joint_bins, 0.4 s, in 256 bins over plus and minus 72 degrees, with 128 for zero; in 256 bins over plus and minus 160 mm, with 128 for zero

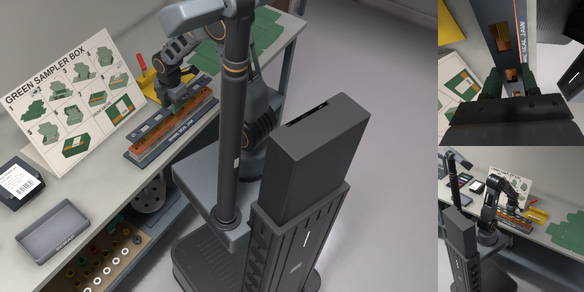R joints -13 11 133 0 36 -93, 372 71 112, -1 0 -100, -96 -27 1, 38. Torso joints 490. Base. Camera -544 569 1168, 50 -38 -77, -59 -81 2

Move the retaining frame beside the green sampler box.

128 127 128 128 128 128 1 128 128 128 128
